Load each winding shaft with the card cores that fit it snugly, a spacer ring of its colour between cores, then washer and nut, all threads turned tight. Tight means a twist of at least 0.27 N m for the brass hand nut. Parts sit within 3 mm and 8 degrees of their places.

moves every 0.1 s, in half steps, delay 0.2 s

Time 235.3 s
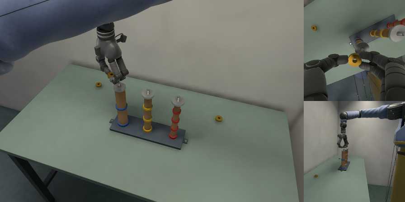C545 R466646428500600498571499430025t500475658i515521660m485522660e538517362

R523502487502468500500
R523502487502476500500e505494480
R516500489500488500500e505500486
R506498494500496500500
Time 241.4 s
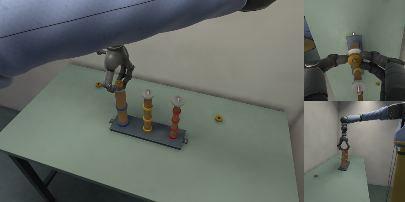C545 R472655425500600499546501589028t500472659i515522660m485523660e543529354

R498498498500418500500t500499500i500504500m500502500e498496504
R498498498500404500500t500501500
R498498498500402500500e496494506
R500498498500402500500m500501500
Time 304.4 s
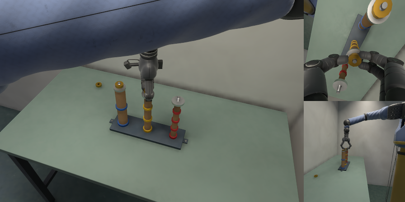C545 R501656416500600500502500600023t500475658i515520660m485521660e549522329

R500498496500584500500
R500498496500546500500e502514500
hold
R500498496500502500500
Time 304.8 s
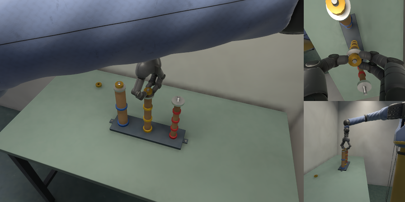C545 R501656416500600500565500576023t500475658i515520660m485521660e550525328

hold
hold
R498498498500496500500t500504499i500497499m500497499
R498496498500494500500t500501500i500499500m500499500
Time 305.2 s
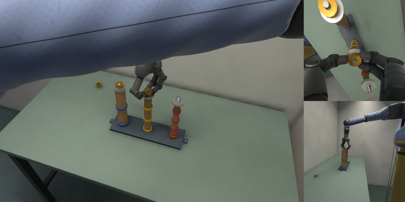C545 R501656416500600500571500571023t500475658i515520660m485521660e550527328

R498496498500492500500t500499500i500501500m500501500
R498498498500490500500t500497500i500502500m500503500
R498498498500482500500t500496499i500504499m500504499
R498498500500470500500t500495501i500507500m500506500
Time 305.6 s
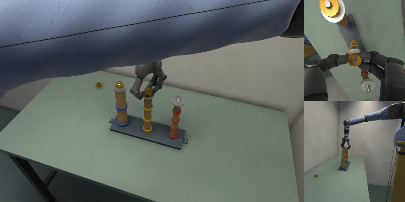C545 R501655416500600500569500573025t500474658i515521660m485521660e550526328

R498498500500444500500t500497500i500508500m500506500e496492510
R498498500500418500500t500499500i500505500m500504500
R498496500500404500500t500501500i500502500e496488510
R498496500500400500500
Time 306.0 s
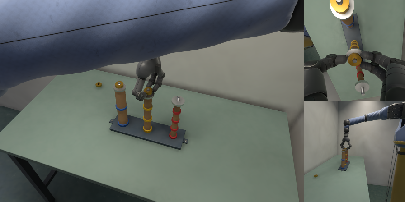C545 R501656416500600500550500587035t500469659i515527660m485527660e549524329

R496498500500400500500i500499500e497484512
R498498498500402500500
R498496500500402500500m500499500e493482516
R498496500500402500500
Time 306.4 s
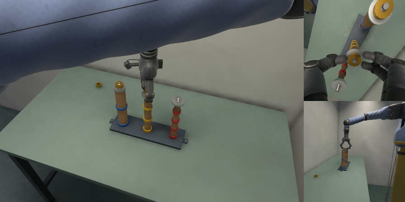C545 R501656416499600500482500598036t500470658i515529660m485529660e548520330

R496498500500402500500e495484514
R498498498500400500500
R498498498502398500500e494486510
R498496498502396500500
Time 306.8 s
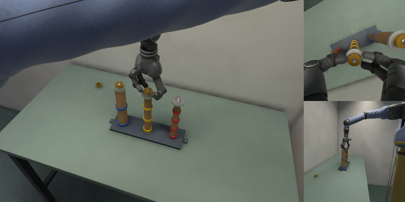C545 R501655416499600499422500563035t500470659i515528660m485528660e547516332

R498496500500396500500e493484516
R498496500500396498500
R498498500500398498500e493482516
R498498498500398500500
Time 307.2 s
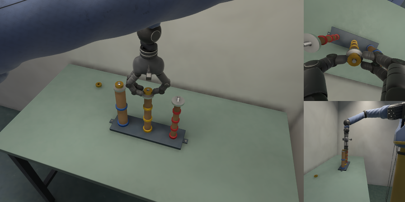C545 R501655416499600499400499494035t500470659i515528660m485528660e546511334

R498498498500396500500e491480516
R498496500502396500500
R498496498500396500500e491482516
R498496500500398500500
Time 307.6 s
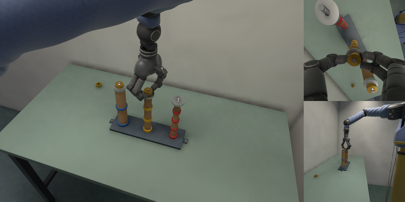C545 R501656416500600499431499428035t500470659i515528660m485528660e544506337

R498498500500398500500e491486518
R498498500500398500500
R498498498500396500500e491486516
R498496498502396500500
